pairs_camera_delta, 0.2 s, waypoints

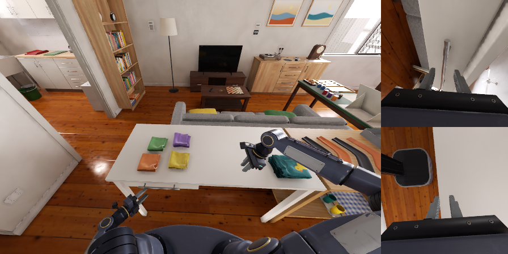R 280 208 661, -24 72 65, 4 -66 75, 22. L -280 408 786, 54 -34 77, 1 -91 -42, 43. Base. Camera 1596, 0 -75 -66

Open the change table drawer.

R: position x=+0 y=+0 z=+1 rotation rx=+0.0 ry=-0.2 rz=+0.3 | L: position x=+7 y=-5 z=+11 rotation rx=-1.2 ry=-0.2 rz=+0.0 grip=-4 | base forward=-1 left=-1 turn_left=+0.0
